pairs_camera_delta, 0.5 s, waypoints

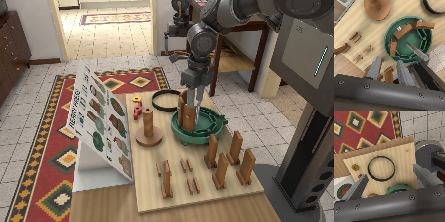R 59 -271 1101, -1 80 60, 98 -11 15, 110. L 94 -36 816, -2 80 60, 67 -44 60, 38. Base. Camera 672, 1 -80 -60

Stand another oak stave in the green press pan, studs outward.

R: position x=+0 y=+1 z=-1 rotation rx=+0.1 ry=+0.0 rz=+0.0 | L: position x=+53 y=+87 z=-47 rotation rx=-0.6 ry=+27.6 rz=+20.2 | base forward=+0 left=+0 turn_left=+0.0
